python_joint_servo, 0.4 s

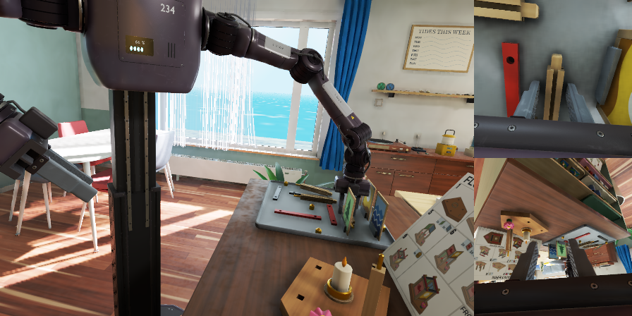R joints 76 75 -92 109 -50 28 39, 428 -189 272, 0 71 -71, -100 0 0, 41. L joints 62 69 -121 53 -35 21 43, 336 634 23, 0 0 -100, 71 70 0, 36. Torso joints 940. Base. Camera 849 -213 422, -80 55 -25, 55 83 7
right.servo_j([1.324, 1.303, -1.602, 1.907, -0.873, 0.496, 0.673])
right.gripper.move(0.041)
left.servo_j([1.080, 1.209, -2.104, 0.933, -0.608, 0.371, 0.745])
left.gripper.move(0.036)
torso.move(0.940)
base.move(0.000, 0.000, 0.000)

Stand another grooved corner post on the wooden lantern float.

right.servo_j([1.324, 1.304, -1.602, 1.908, -0.873, 0.496, 0.673])
left.servo_j([1.080, 1.210, -2.104, 0.934, -0.608, 0.370, 0.745])
left.gripper.move(0.009)
